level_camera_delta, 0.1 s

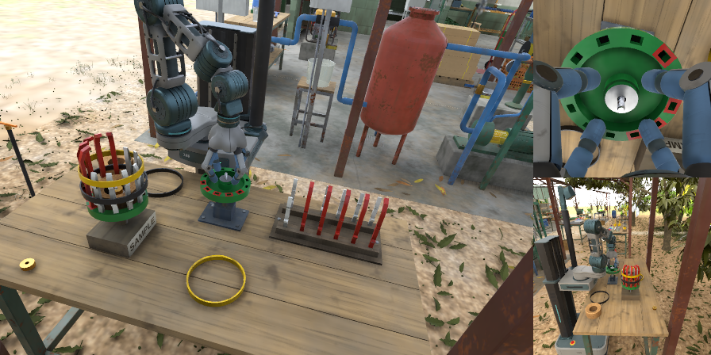R -63 542 808, 0 100 0, -73 0 -68, 64, tips 0 -43 158, 40 0 157, 0 41 157, -41 0 157. Base. Camera 714, 6 56 83, 99 -10 0

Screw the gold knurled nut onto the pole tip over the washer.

R497472494500497500514t500494500i510500500m500508500r490500500 B500500500
